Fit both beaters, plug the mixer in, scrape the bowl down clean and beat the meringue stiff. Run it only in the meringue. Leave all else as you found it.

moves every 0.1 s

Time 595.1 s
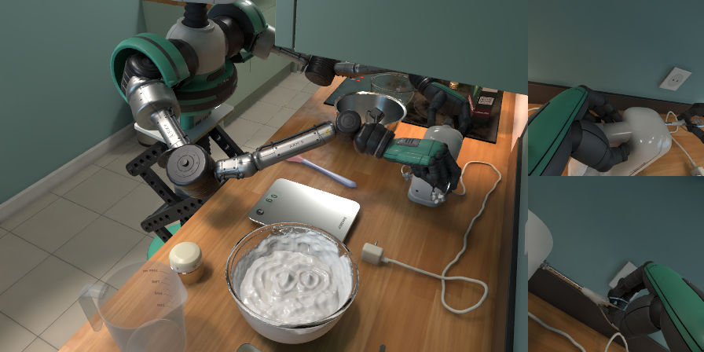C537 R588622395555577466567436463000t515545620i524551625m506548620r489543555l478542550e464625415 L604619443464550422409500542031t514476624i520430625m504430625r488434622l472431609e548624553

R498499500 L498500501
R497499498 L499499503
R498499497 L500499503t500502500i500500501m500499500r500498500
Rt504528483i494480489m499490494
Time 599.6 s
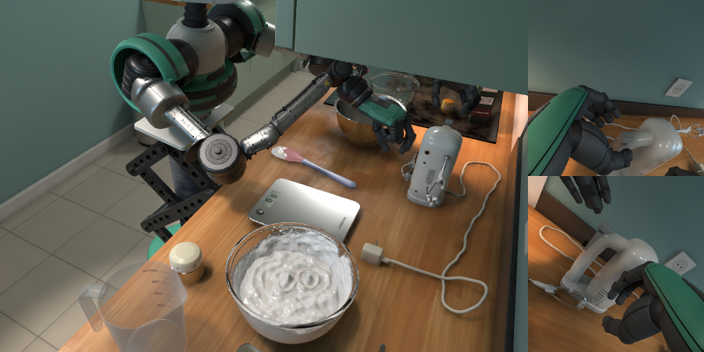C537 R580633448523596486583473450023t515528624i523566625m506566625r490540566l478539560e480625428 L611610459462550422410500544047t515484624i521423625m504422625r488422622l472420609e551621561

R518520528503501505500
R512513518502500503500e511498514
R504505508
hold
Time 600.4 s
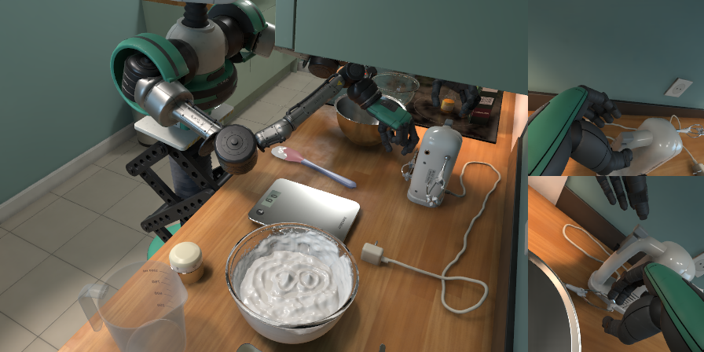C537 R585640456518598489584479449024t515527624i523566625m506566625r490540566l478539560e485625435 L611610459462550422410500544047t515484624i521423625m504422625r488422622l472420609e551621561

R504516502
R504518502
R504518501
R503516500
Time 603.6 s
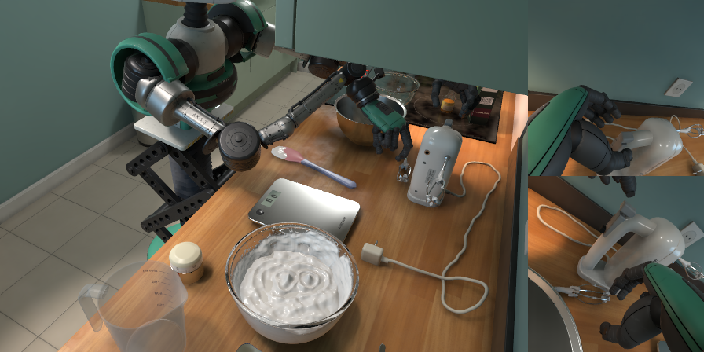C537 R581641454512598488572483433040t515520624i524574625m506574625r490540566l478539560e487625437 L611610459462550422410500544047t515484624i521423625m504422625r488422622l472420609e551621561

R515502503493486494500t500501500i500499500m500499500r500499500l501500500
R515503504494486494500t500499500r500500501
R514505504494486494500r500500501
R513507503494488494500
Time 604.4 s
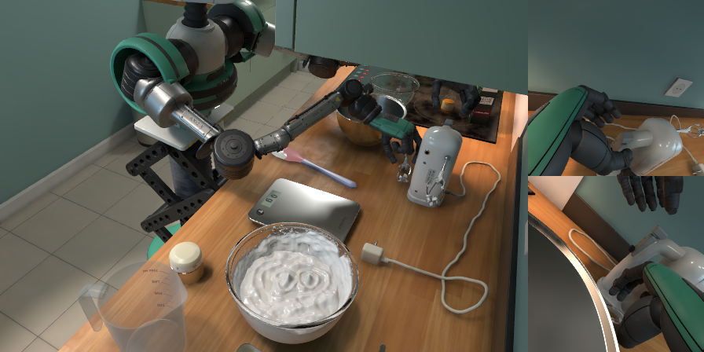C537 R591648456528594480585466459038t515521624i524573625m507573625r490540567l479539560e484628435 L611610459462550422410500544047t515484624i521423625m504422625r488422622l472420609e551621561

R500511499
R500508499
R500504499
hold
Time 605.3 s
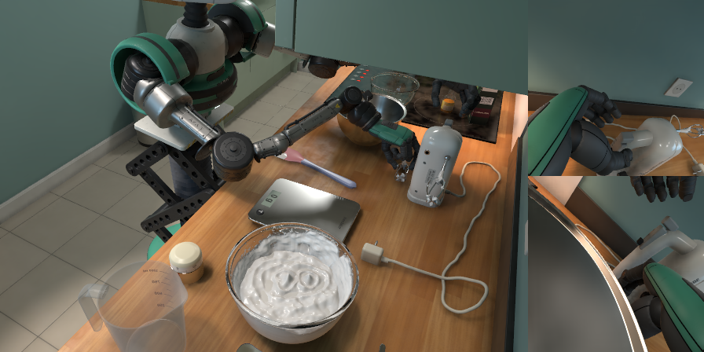C537 R591652455528594480584466458020t516532622i523567624m506567624r490540565l479539559e483630435 L611610459462550422410500544047t515484624i521423625m504422625r488422622l472420609e551621561

R499500500t505537481i498480493m499480491r500500497
Rt503523487i498485495m499486495r500500497l501500497
R500501500t503518489i498484494m500490497r500500497
Rt497479510i501507503m501511508r500500504l500500503
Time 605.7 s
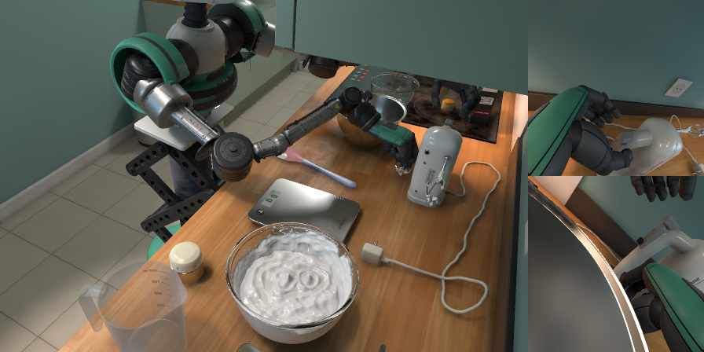C537 R591652455528594480584466458000t518554615i523559623m505548617r490540561l479539555e483630435 L611610459462550422410500544047t515484624i521423625m504422625r488422622l472420609e551621561

R500501500t497480509i500504503m501512508
Rt499499503i498497500m500503504r500501502l500500502
Rt503525487i497485495m499487494r500501498l500501498
Rt506539474i497479490m498478487r500500497
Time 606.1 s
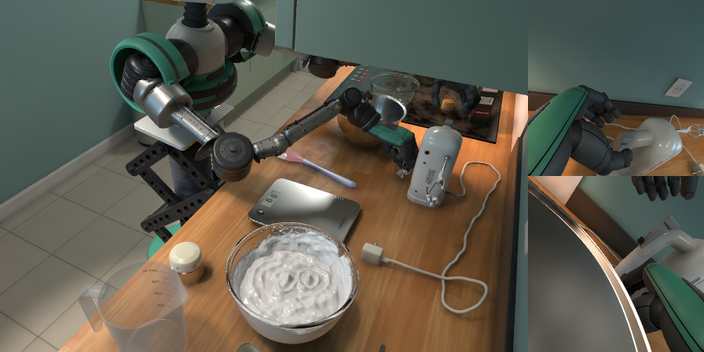C537 R591652455528594480584466458000t517548620i522557624m506553623r490540564l479539558e483630435 L611610459462550422410500544047t515484624i521423625m504422625r488422622l472420609e551621561

Rt505533477m498482489r500500497l501500497
Rt498487506i501503502m500505505r500500503l500499503
Rt498483507i500500502m501513508
hold
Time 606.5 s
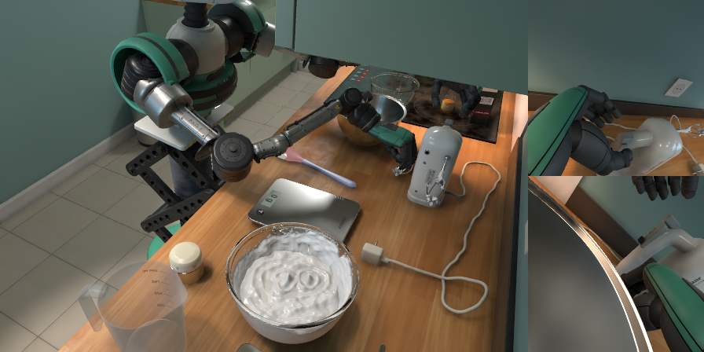C537 R591652455528594480584466458000t518548621i524560625m506548622r490540565l479539559e483630435 L611610459462550422410500544047t515484624i521423625m504422625r488422622l472420609e551621561

Ri500495500
Ri500494500
Ri500494500
R496500499501501500500t500501500i500496499m500501501
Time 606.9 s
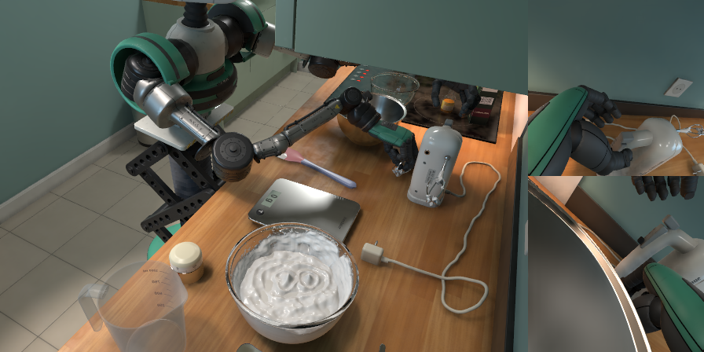C537 R591652455528594480584466458000t515540623i524554626m506554624r490540566l478539560e483630435 L611610459462550422410500544047t515484624i521423625m504422625r488422622l472420609e551621561

R492499498502502501500t502521492i497490495m499492497r500500498l501501498
R488499496503504503500t505537479i495482490m499483491r500500497e497498494
R486498495504505504500t507542471i495479488m498480487l501500497
R484498495504505504500t508538473r500500497l500500497
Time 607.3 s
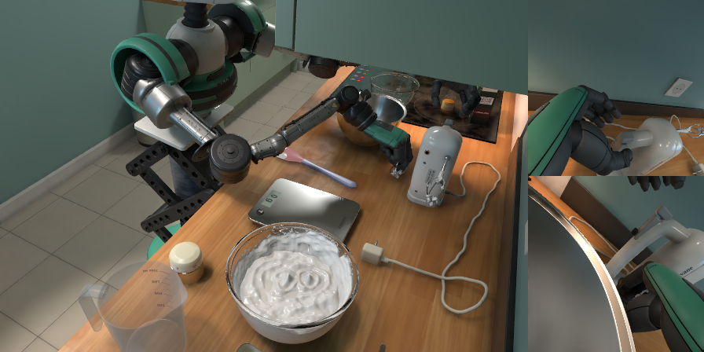C537 R586652454524596483583471453000t515550620i524550624m505549622r490540564l479540558e481630433 L611610458462550422410500544047t515484624i521423625m504422625r488422622l472420609e551621561

R483498495504505504500t506529481i494482491m500487492r500500497
R483499495504505504500t504522487i496485493m499490495l500500498
R484499495504505504500t503515492i497488495m500493497r500500497l501501498
R486499496504504504500l501501498
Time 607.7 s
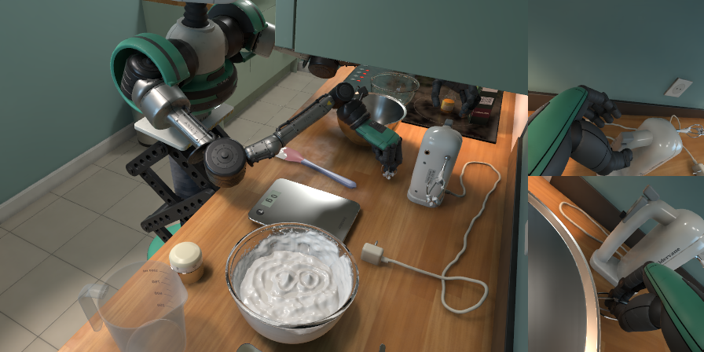C537 R579651452517598487581479445000t518550620i523554626m507548622r491540561l479540555e479631431 L611610459462550422410500544047t515484624i521423625m504422625r488422622l472420609e551621561

R489499497503504503500t501517491i497484493r500500497l500501498
R494499498t500512494i495489495m498495497r499501497l500500498
R497500499m498495498l500500498
R499500500500500501500l500501498
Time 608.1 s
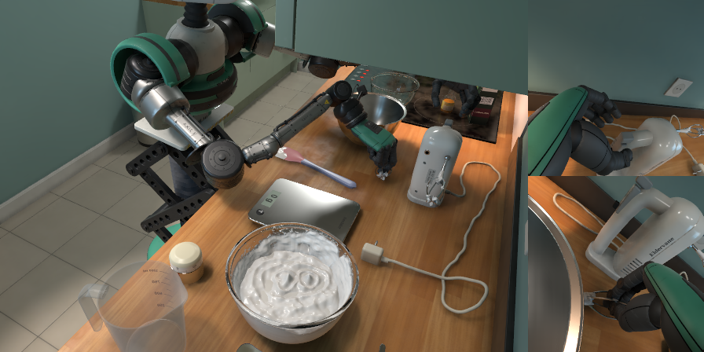C537 R576651451514598489579482442000t516550620i525551625m506549622r490541557l479541552e478632430 L611610459462550422410500544047t515484624i521423625m504422625r488422622l472420609e551621561

Rr500501499
Rm500495497
R500498500t501505498i498496498m500501499r500501501l500500501
R500496500t500485503i501510501m501516503r500498503l500499503
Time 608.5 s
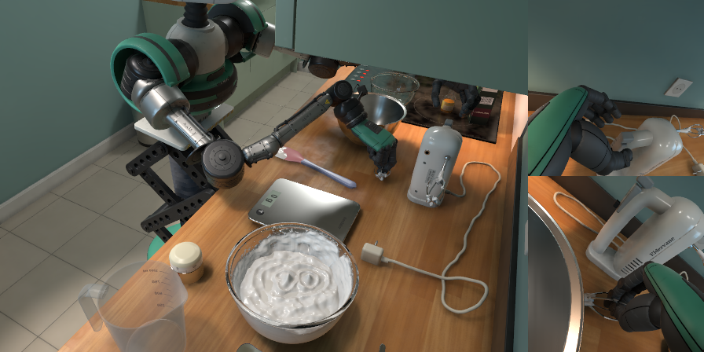C537 R576651451514599489579483442000t516550621i524552625m505549622r490542557l478542551e478632430 L611610459462550422410500544047t515484624i521423625m504422625r488422622l472420609e551621561

R500494500t499468504i501524501m501526503r500499506l501498507
R500493500t499464504m501523502l500498504
R500492500i499519500m501518501r500500503
R500492500m500509500r500500502l500500502
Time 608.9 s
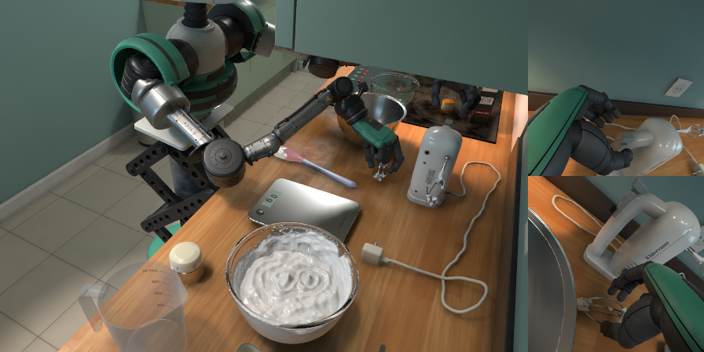C537 R576649451514599489579483442042t515518624i525575626m506574625r490540562l478539556e479631430 L611610459462550422410500544047t515484624i521423625m504422625r488422622l472420609e551621561

R500491501r500500502
R500491501501499501500r500500502
R500490500503496504500r500500502l500500502
R500488499505494507500r500500502
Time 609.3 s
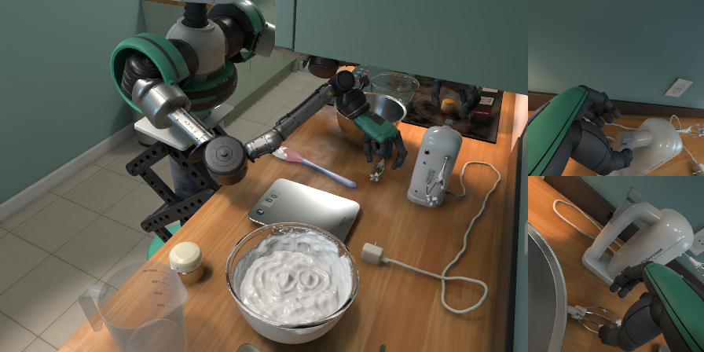C537 R576645451511599492581486443051t515514624i524580626m506579625r490540565l478539559e480629430 L611610459462550422410500544047t515484624i521423625m504422625r488422622l472420609e551621561

R501488499505494507500
R501491499503495506500l501500500
R500495499502497504500
hold
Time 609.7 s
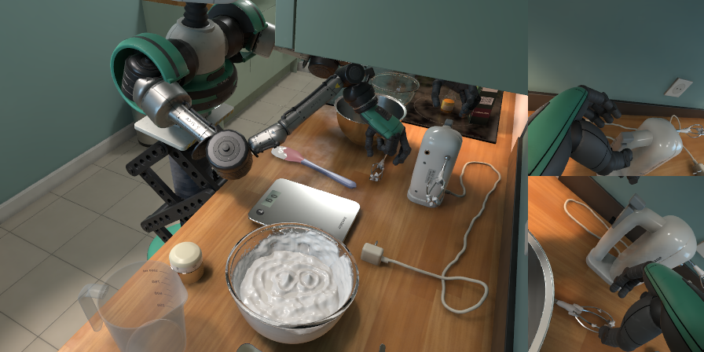C537 R576641451503600498586496449051t515514624i524580626m506579625r490540566l479539559e482626431 L611610459462550422410500544047t515484624i521423625m504422625r488422622l472420609e551621561

hold
hold
R499502505500498501500t500499500m500501500
R497505510501497502500
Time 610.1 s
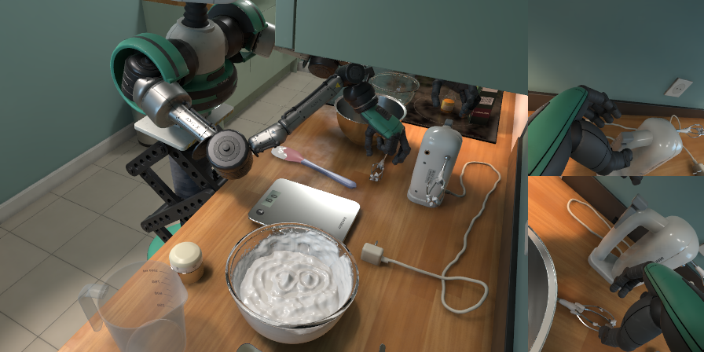C537 R576642452502600498587498451051t515514624i524580626m506580625r490540566l479539559e482626431 L611610458462550422410500544047t515484624i521423625m504422625r488422622l472420609e551621561

R497510512501498502500
R498514510501498502500e499504501
R499516506e497504499
R499517501
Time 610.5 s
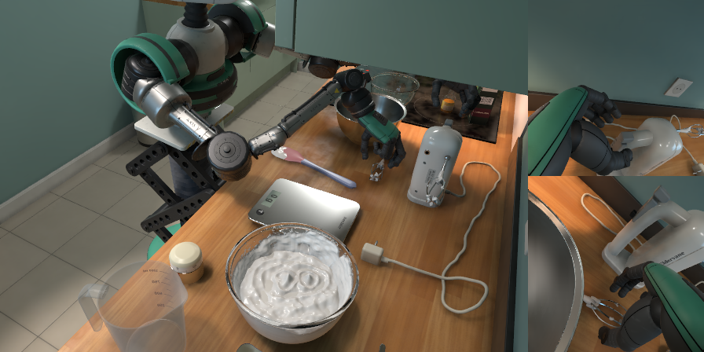C537 R575648456500600500588500453052t515513624i524580626m506580625r490540566l479539559e482627431 L611610459462550422410500544047t515484624i521423625m504422625r488422622l472420609e551621561

R499515500
R500511500
R500505500
R500502500
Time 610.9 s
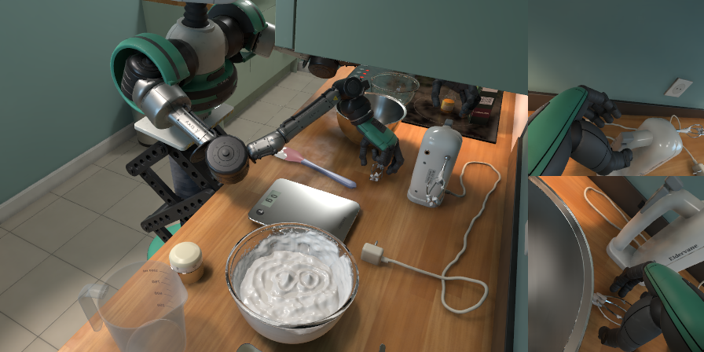C537 R575652456500600500588500453052t515513624i524580626m506580625r490540566l479539559e481630431 L611610459462550422410500544047t515484624i521423625m504422625r488422622l472420609e551621561

hold
Rt500503500i500497499m500497500
Rt500505500i500494499m500495500
Rt500505500i500495500
Rt500505500i500496500m500495500
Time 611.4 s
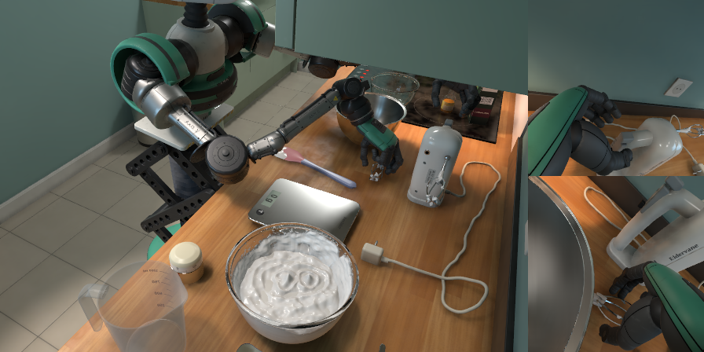C537 R575652456500600500588500453043t515517624i524575625m506576625r490540566l479539559e481630431 L611610459462550422410500544047t515484624i521423625m504422625r488422622l472420609e551621561

Rt500504500i500496500m500495500
Rt500504500i500495500m500495500
Rt500504500m500495500
Rt500504500i500496500m500495500
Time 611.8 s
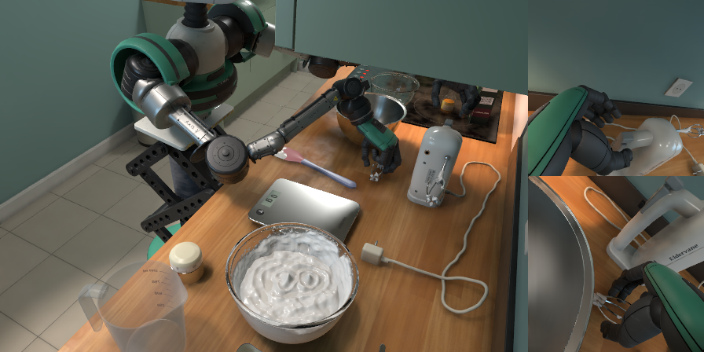C537 R575652456500600500588500453034t515522624i524570625m506570625r490540566l479539559e481630431 L611610459462550422410500544047t515484624i521423625m504422625r488422622l472420609e551621561

Rt500504500i500495500m500495500
Rt500504500i500495500m500495500
Rt500504500i500495500m500495500
Rt500504500i500495500m500495500
